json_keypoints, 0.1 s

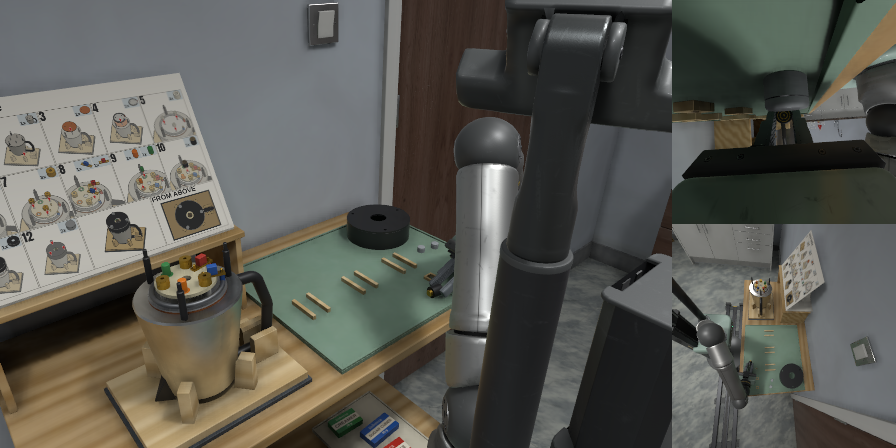R 323 -238 25, 11 86 -50, -99 12 0, 22. Base. Camera -242 484 620, 70 -56 -45, -62 -78 0
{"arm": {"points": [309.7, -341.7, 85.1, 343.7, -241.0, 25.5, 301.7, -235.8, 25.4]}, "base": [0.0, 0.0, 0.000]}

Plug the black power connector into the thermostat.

{"arm": {"points": [309.6, -341.7, 90.2, 332.6, -239.6, 30.5, 312.8, -237.2, 30.4]}}
